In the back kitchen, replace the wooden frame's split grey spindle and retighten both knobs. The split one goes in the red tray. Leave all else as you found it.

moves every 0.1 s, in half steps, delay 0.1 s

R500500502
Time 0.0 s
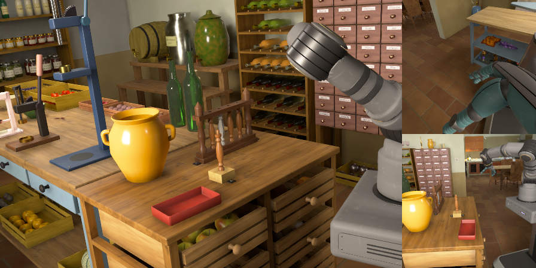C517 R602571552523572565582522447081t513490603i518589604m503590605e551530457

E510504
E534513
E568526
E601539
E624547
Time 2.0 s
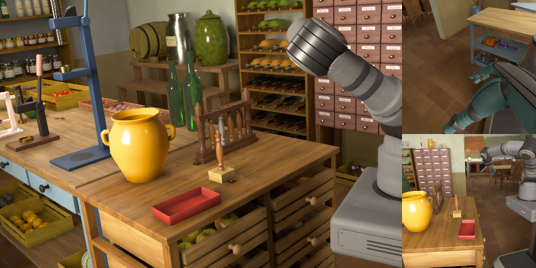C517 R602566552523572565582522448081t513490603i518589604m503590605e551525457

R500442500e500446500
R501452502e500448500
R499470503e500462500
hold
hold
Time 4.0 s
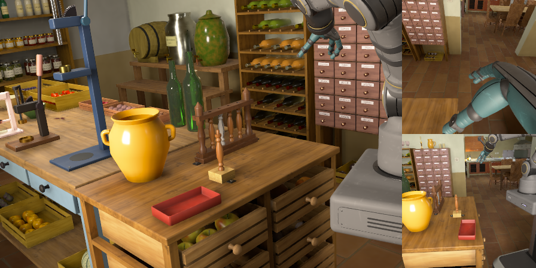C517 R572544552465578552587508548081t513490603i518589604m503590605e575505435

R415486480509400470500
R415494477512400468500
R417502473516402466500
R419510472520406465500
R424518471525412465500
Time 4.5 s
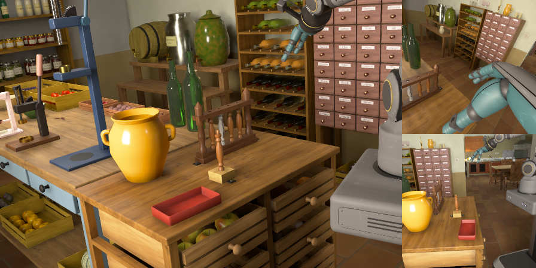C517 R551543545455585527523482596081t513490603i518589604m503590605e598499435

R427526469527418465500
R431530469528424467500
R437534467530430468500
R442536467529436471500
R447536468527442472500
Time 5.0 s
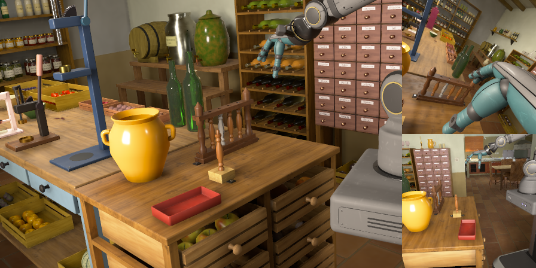C517 R539549538463590523469464588081t513490603i518589604m503590605e611495445

R454534470525450476500
R462530475523458480500
R470524479519468485500
R476520482516476487500
R484514487511482491500
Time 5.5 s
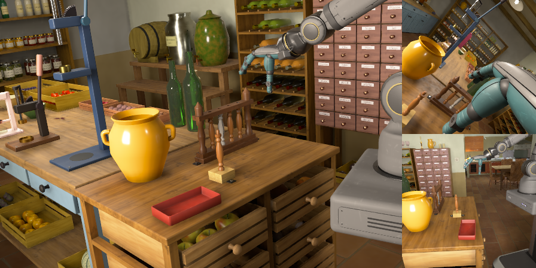C517 R530556532469591529437458566081t513490603i518589604m503590605e614494453

R490508492
hold
hold
R499500503500500500500
hold
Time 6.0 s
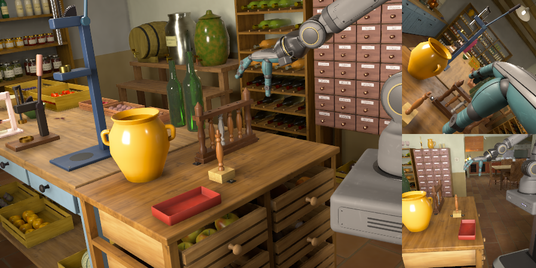C517 R530557531470591529435458563081t513490603i518589604m503590605e614493454

hold
hold
hold
R499500503
hold
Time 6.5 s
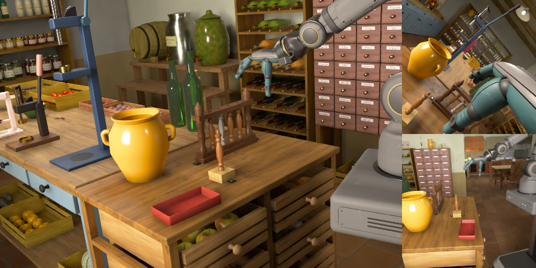C517 R530557531470591529435458563081t513490603i518589604m503590605e614493454

hold
hold
B505496493
B515487479
R497500507500500500500 B527475462
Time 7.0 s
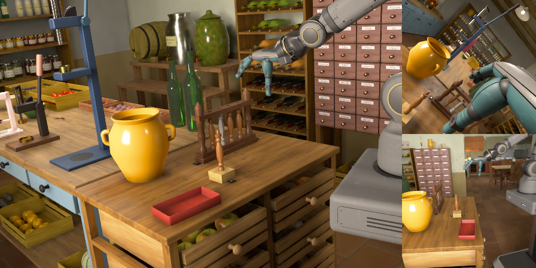C517 R531556535470591530436458564081t513490603i518589604m503590605e613493457

B536466449
B541461441
B542461440
B539464445
B531472456
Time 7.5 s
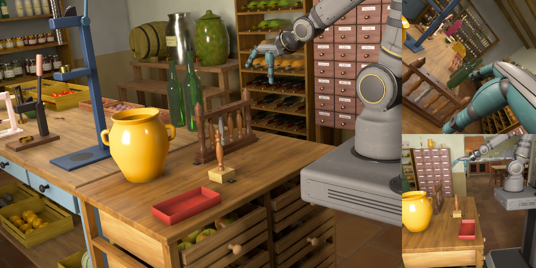C517 R542557578477591535450458576081t513490603i518589604m503590605e608493484

B520482472
R501498496
hold
hold
hold
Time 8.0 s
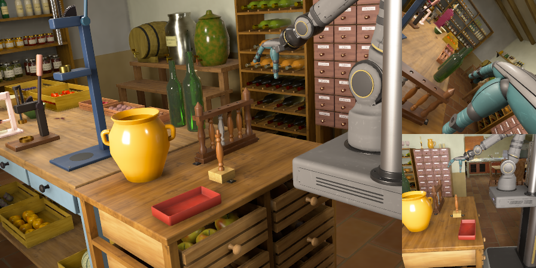C517 R547556588478591536454458578081t513490603i518589604m503590605e608493491

hold
hold
R498498506497502500500
R494496513493504502500
R490494523483510504500
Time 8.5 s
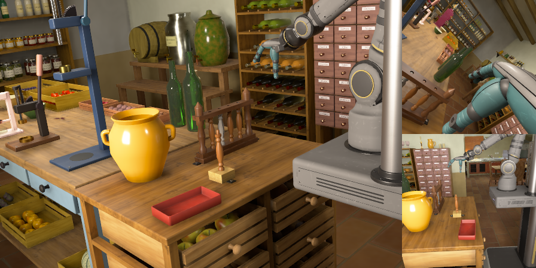C517 R546556589479591535454459579081t513490603i518589604m503590605e607493491

R485494535476516506500
R480490547468522506500
R475490556462528510500e465490565
R473490561457534510500e461494578
R473492567454542510500
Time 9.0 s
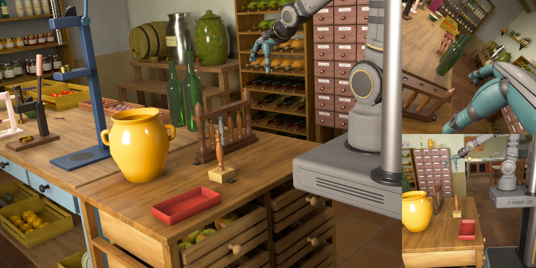C517 R541554599477597513474481595081t513490603i518589604m503590605e601491503

R474494570451550508500
R474498570451556508500
R476502570452560506500
R479506564455564503500
R483510556457566500500
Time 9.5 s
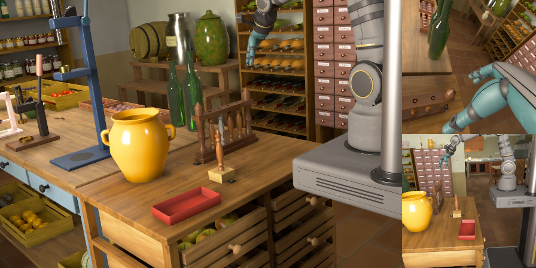C517 R536554612473596489513515598081t513490603i518589604m503590605e588495524

R483514546460566497500
R488516538466564494500
R492518527471562493500
R496518520475556492500
R497518513478550492500
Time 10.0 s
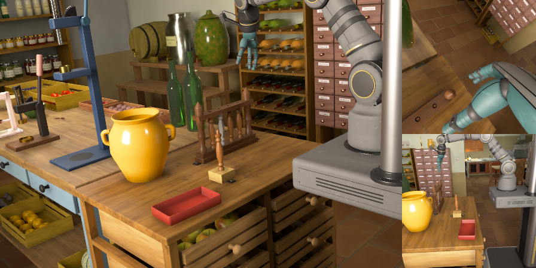C517 R533558619469592479557536573081t513490603i518589604m503590605e576506541

R499516507484542491500
R500512503488534492500
R502508501492524493500
hold
R502502501
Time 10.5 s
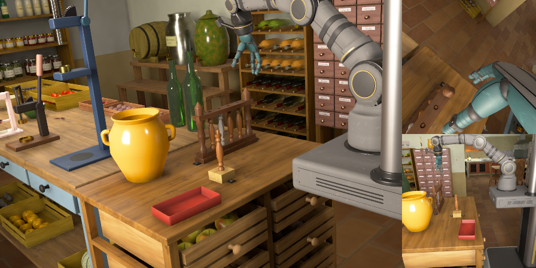C517 R533561620468592478575539554081t513490603i518589604m503590605e571514548

hold
hold
hold
hold
R501500498
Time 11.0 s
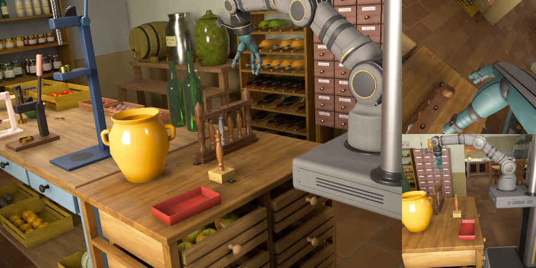C517 R533561620468592478575539554081t513490603i518589604m503590605e571515548

hold
hold
hold
R502502501500508500500t500501500i500499500m500499500
R502508501500520500500t500506501i500494501m500493500
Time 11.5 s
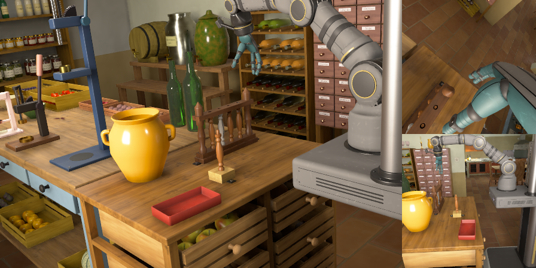C517 R533561620468592478576539553081t513490603i518589604m503589605e571514548

R501516498499538502500t500511501i500488501m500488500
R500524497499552502500t500515501i500486501m500488500
R500530497500566500500t500513500i500488500m500488500
R500536497500574500500t500512500i500489500m500488500
R500538497500578500500t500511500i500490500m500488500
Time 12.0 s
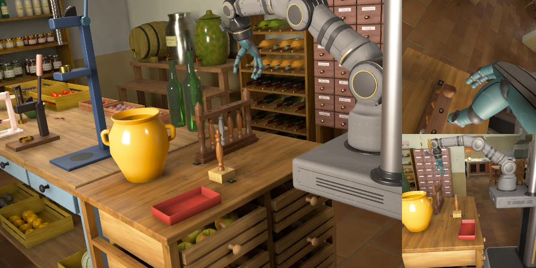C517 R533566620462592492590539519052t513507605i518571606m503573605e569518549

R500538497500580500500t500506500i500495500m500495500
R498536499500578500500t500504500i500496500m500495500
R498536499498578499500t501510499i500493499m500497499
R498538496498576499500t500501500i500498500m500498500
R500538497500572500500t500508499i500494499m500496499
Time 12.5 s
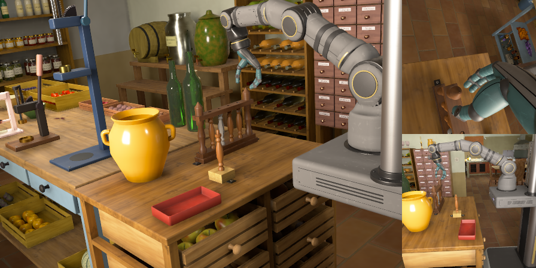C517 R533575620464592515585539464033t513518604i518561605m504564605e566525553

R498536496500566500500t499497500i500502500m500500501
R498530499500558500500i500502500
R498524499500546500500m500501500
R500516500500532500500
R501508498t500499500i500501500
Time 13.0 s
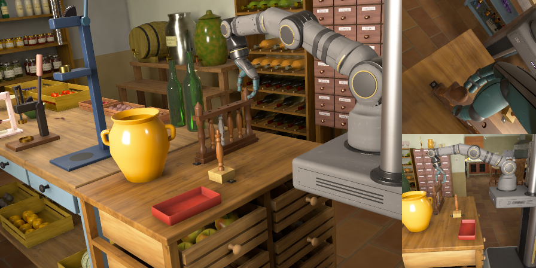C517 R533581620473592528563539433036t512515604i518563605m504564605e565529555

hold
hold
hold
Rt500505500i500495500m500496500
Re507496501
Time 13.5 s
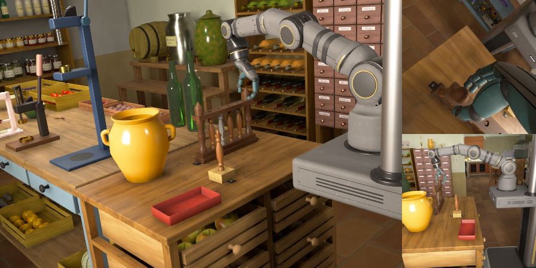C517 R533582620474592529562539432035t512516604i518563605m504563605e565529555

R500498500502498501500m500496500
Rt500504500i500495500m500496500
R500500500500498500500t500503500i500495500m500496500
R500500500500498500500t500503500i500498500m500496500
R502500501500496500500t500504500i500501500m500496500
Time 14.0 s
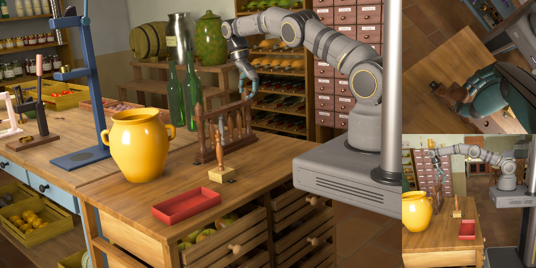C517 R533582620473592529562539432024t512521604i518558606m504556605e566528555

R502500501500494500500t500499500m500496500
R502500501500482500500m500496500
R502500501500466500500m500496500
R502498504500444500500m500496500
R503498505500428500500m500496500
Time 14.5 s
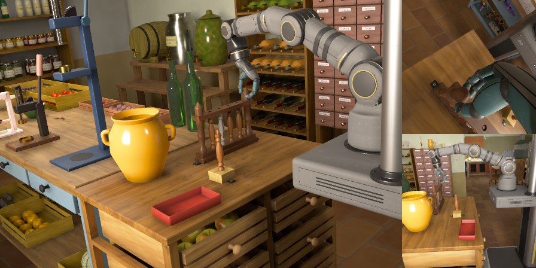C517 R533582620468592523574539445023t512520604i518560606m504551605e566526554

R503500505500418500500t500501500i500498500m500501500
R502498507500416500500t502515496i500489497m500497498
R502500507500422500500t503528490i499480494m500492496
R501498508500432500500t504534483i499474490m501489494
R499500507502444501500t504531485i499474490m501489494
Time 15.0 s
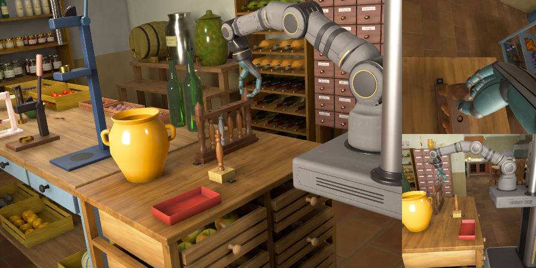C517 R533582620461592501592539496015t512527603i517560605m503549605e567521551

R499500507502454501500i500472489m501488494
R498500506502470501500
Rm500487494
Rt506531484i503472489m501487493
hold
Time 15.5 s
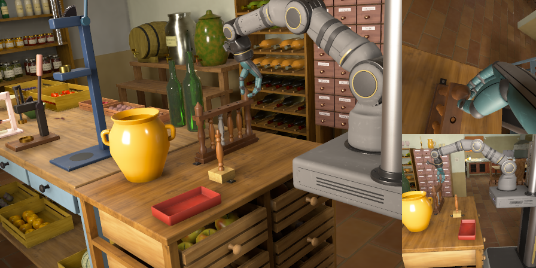C517 R533582620462592493591539516013t512528603i514559605m502546604e568519550

Rt505531484i503471489m502490495
R496500507502498501500t505529486i499474490m500494497
R495500509502474501500t505525489i498477492m500495498
R494500510502444501500t505522491i499478493m500496499
R494500510499408502500t505520492i500479494m501497499
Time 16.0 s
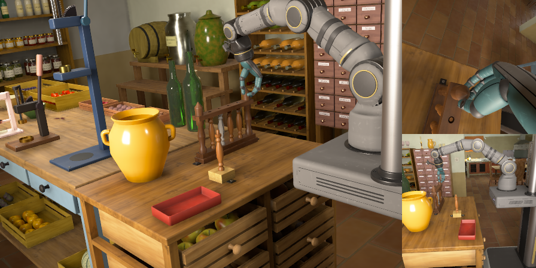C517 R534581620463592488588539529012t511528603i517560606m503545604e569517549

R489502512499380502500t505519493i500480494
R487502512499364502500t504518493i500480494m501497498
R482502511500358503500t504517494m500498499
R479502508500356503500i499479494e541492514
R476502506500356503500t505517494i499480494
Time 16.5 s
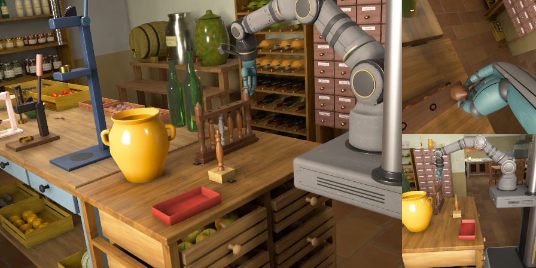C517 R535581621490592462526539588013t511528603i518560606m503545604e576513550

R474502499500356503500
R473502495499356504500
R474502490497356503500t507517494m501499500
R475502486497356503500t505517494i498483495m501497499
R476502482497356503500
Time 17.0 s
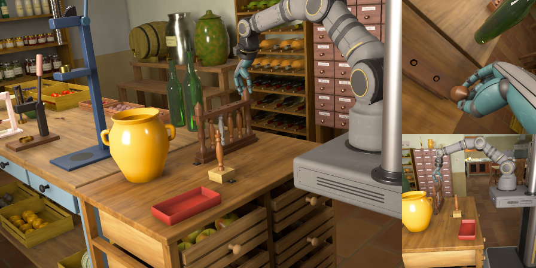C517 R534581622532592478427539556012t510527604i518559606m503545604e583517556

R479502479496356502500
R483500477496356502500
R485500474496356502500
R491500474496356502500
R497500473496356499500
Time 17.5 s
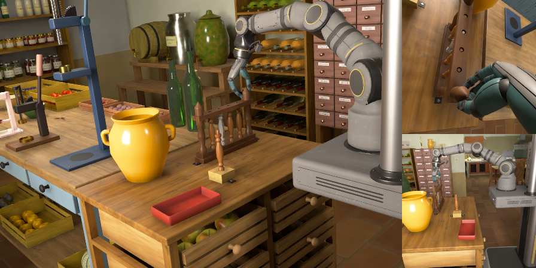C517 R532581622537592514413539471012t509526604i517557606m503544604e582526562

R501500474497356497500
R506500478497356497500
R510500482497356497500
R512500489497358497500i500489497
R514500493497358497500
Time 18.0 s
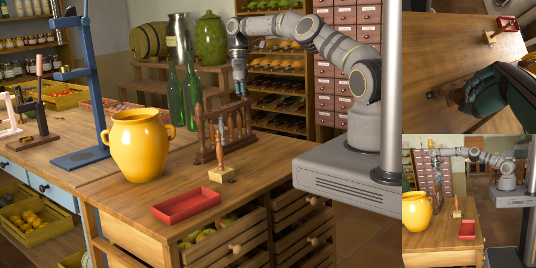C517 R532581620505592540487540409011t507525604i517554605m503544604e576533563

R513500498498366499500
R508500499498406499500
R507502501498452499500
hold
hold
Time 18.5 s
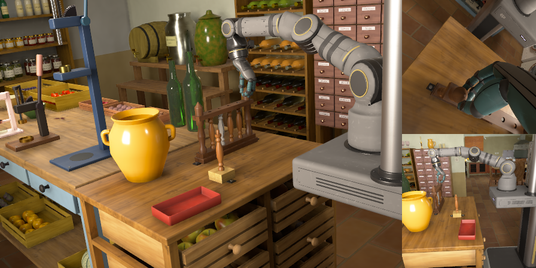C517 R532581619481592534544539419011t509526604i518555605m504544603e575533562

hold
Rt504514496i500491497
R503502503t501505499i500497499m500499500
R503500503500504500500t500499500i500501500m500501500
R503500503500508500500t500499500i500501500m500502500
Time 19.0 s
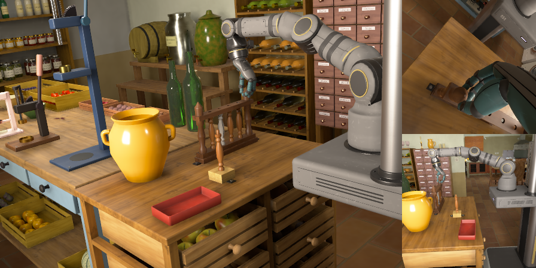C517 R532581620481592534544539419013t508525604i518556605m503544604e575533562

R502500501500522500500t501498500i500502500m500502500
R500500500500540500500t501498500i500502500m500503500
R497500500500574500500t502494500i500505500m500509501
R496500502500606500500t504491500i500507500m500516501
R493500502500628500500t505491500i500504500m500515501
